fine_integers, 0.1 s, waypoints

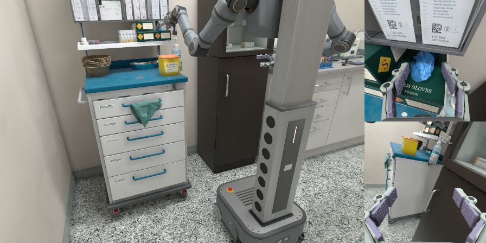R 415 -212 1035, 43 90 -7, 88 -40 26, 106. L 736 353 1256, 90 23 -38, 25 -97 0, 67. Camera -858 805 1297, 86 -31 -41, -35 -94 -3
41533,-21169,103470,-15057,-12517,-16627,10595,73592,35316,125574,-24769,-3121,-16643,6652

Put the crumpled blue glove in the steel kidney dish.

41525,-21160,103424,-15080,-12499,-16629,10597,75324,35805,124958,-24745,-3127,-16694,6649
